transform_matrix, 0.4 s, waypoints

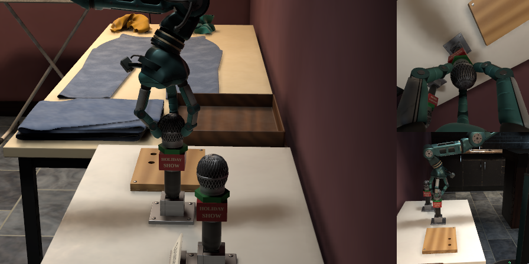R 564 -161 188, 13 0 -99, 99 6 13, 45, tips 0 -30 152, 28 16 152, -27 15 152. Base. Camera 157 -1304 605, 35 87 -33, 93 -37 1
matrix: -0.056 0.989 0.134 0.564 0.998 0.056 0.001 -0.161 -0.007 0.134 -0.991 0.188; gripper: 0.045; thumb: 0.000 -0.030 0.152; index: 0.028 0.016 0.152; middle: -0.027 0.015 0.152
base: 0.000 0.000 0.000

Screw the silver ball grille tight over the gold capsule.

matrix: 0.743 0.663 0.091 0.564 0.670 -0.736 -0.101 -0.161 0.000 0.136 -0.991 0.189; gripper: 0.031; thumb: 0.000 -0.021 0.149; index: 0.016 0.009 0.148; middle: -0.015 0.009 0.148
